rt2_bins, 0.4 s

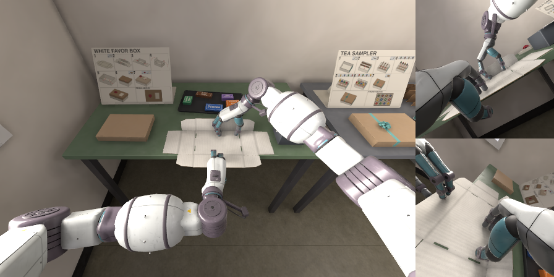R 803 -97 802, 0 0 -100, 5 100 0, 58, tips 22 19 153, 30 97 154, 6 97 154. L 615 -37 784, 64 0 -77, -77 1 -64, 43, tips 21 -26 153, 30 -90 154, 6 -90 154. Base. Head 0 47. Camera 216 0 1384, 68 0 -73, 0 -100 0

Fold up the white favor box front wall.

0 128 127 127 128 128 128 132 128 128 128 127 128 129 128 128 128 128 127 127 128 126 128 163 128 128 128 128 128 128 128 128 128 128 128 128 128 128
